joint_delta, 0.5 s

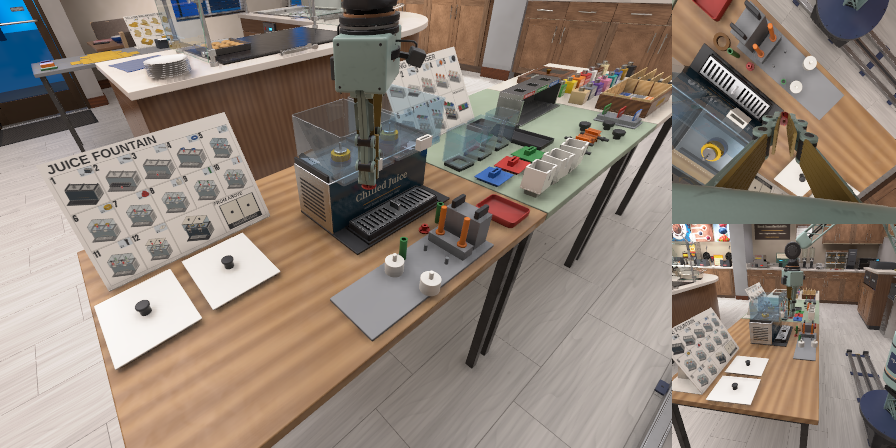R joints 21 30 98 0 51 151, 743 -275 235, 1 0 -100, -14 99 0, 13. Torso joints 23. Base. Camera 518 269 558, 39 -69 -61, -89 -45 -6

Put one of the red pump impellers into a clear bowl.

R538493386498623291494
